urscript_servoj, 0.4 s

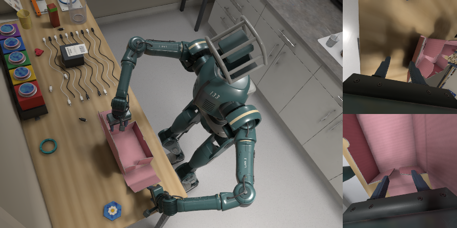R joints 98 21 -111 82 -79 74 -34, 514 -90 83, 0 0 -100, 100 2 0, 61. L joints 80 62 -96 84 -59 62 12, 494 283 50, 5 -56 -82, 2 -83 56, 50. Torso joints 418. Base. Camera 801 602 1415, -36 -42 -83, -89 43 17
servoj([1.7161, 0.3695, -1.9288, 1.4225, -1.3823, 1.2963, -0.5919]) # right
rq_move(114) # right
servoj([1.3886, 1.0802, -1.6668, 1.4670, -1.0304, 1.0830, 0.2063]) # left
rq_move(139) # left
set_torso([0.418])
set_base([0.000, 0.000, 0.0000])

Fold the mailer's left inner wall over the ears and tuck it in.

servoj([1.7045, 0.3659, -1.9332, 1.4116, -1.3777, 1.2981, -0.6026]) # right
rq_move(111) # right
servoj([1.5482, 1.1142, -1.7280, 1.6824, -1.2434, 1.0252, 0.4989]) # left
rq_move(138) # left
set_torso([0.414])
set_base([0.000, 0.000, 0.0002])
